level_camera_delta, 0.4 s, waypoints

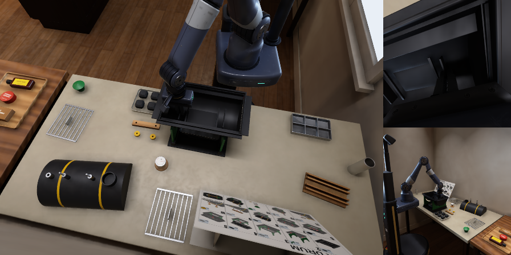R -33 761 478, 8 100 -1, -98 8 20, 5. Base. Camera 1630, 1 88 47, 100 -1 0

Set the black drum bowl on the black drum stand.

R499496501500501498495 B500500500
